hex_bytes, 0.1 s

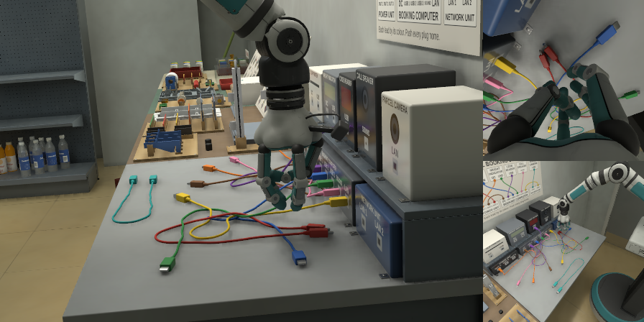R 60 310 1031, 1 100 0, -100 1 7, 30, tips 0 28 100, 21 -7 147, 12 16 147, -12 17 146, -21 -7 147. Base. Camera 379, -2 23 97, 100 7 0

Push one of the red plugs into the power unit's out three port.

8097EB82D7D2847800D07800800800800800800800800800800800800800800800800800800
